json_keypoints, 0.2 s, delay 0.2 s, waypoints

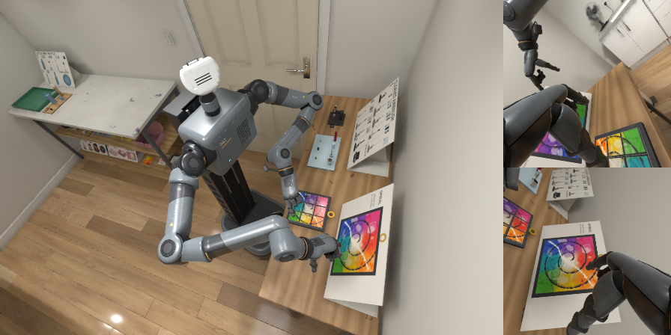R 633 -202 260, 40 -10 -91, 37 93 6, 71, tips 17 -13 122, 29 105 124, 6 44 75, -13 40 67. L 411 -42 148, 35 -4 -94, -55 80 -24, 69, tips 17 13 122, 29 -101 125, 6 -44 75, -13 -40 66. Base. Camera 684 -432 1120, -46 38 -81, 80 57 -19
{"right": {"points": [585.1, -189.6, 369.0, 616.0, -243.7, 256.9, 649.6, -159.5, 262.2], "thumb": [16.6, -12.9, 121.8], "index": [29.0, 105.0, 123.7], "middle": [5.6, 43.8, 74.9], "ring": [-13.1, 40.1, 66.7]}, "left": {"points": [368.5, -37.1, 260.6, 386.1, -6.2, 137.7, 435.1, -77.4, 159.0], "thumb": [16.7, 12.8, 121.7], "index": [28.6, -101.2, 125.0], "middle": [5.6, -44.0, 74.7], "ring": [-13.1, -40.4, 66.3]}, "base": [0.0, 0.0, 0.000]}

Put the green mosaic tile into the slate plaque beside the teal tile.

{"done": true}
